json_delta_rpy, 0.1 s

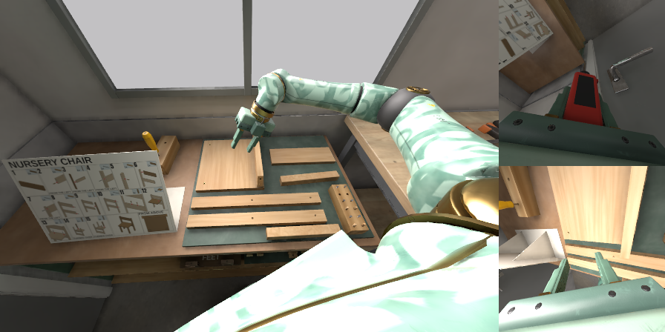R 508 -197 221, 7 47 -88, -25 -85 -47, 48. L 521 677 405, 26 9 -96, -35 94 -1, 42. Base. Head -27 50. Camera 130 -34 612, 57 -29 -77, -45 -89 0

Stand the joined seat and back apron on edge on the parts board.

{"right": {"position": {"x": -8.5, "y": -10.2, "z": -17.1}, "rotation": {"roll": -5.5, "pitch": 1.2, "yaw": -1.7}}, "left": {"grip": 0.29}}
